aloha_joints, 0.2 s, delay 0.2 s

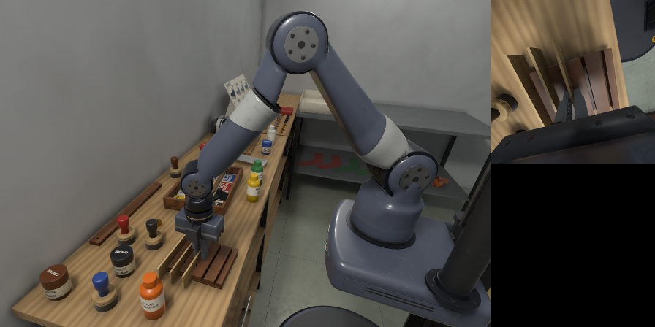R joints -23 53 89 -1 38 112, 476 179 34, 0 -1 -100, -100 -4 0, 8. Torso joints 544. Base. Camera 209 639 564, 29 -84 -45, -94 -35 5
[-0.410, 0.924, 1.562, -0.014, 0.662, 1.954, 0.07, 0.544, 0.000, 0.000, 0.000]

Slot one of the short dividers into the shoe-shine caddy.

[-0.410, 0.896, 1.565, -0.014, 0.687, 1.953, 0.00, 0.544, 0.000, 0.000, 0.000]
